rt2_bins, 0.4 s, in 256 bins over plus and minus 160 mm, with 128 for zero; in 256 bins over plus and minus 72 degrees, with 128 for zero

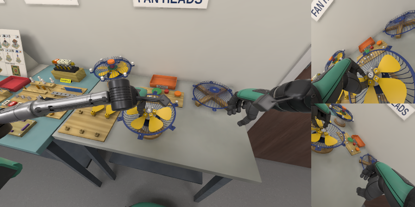R 427 -174 172, 0 0 -100, 90 43 0, 30, tips 15 24 125, 21 69 126, 4 70 126, -12 70 122, -27 72 109. L 432 153 124, 9 3 -100, -99 -9 -9, 5, tips 15 -33 125, 16 -61 126, 6 -45 63, -11 -43 56, -22 -42 51. Base. Head 13 42. Camera 110 19 512, 68 17 -72, 22 -97 -1

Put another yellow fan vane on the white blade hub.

0 128 128 128 128 128 128 175 128 128 128 128 128 128 128 128 128 128 128 128 128 128 128 128 129 131 128 128 128 224 128 132 128 128 123 128 128 130 132 128 129 131 128 129 133 128 128 128 128 128
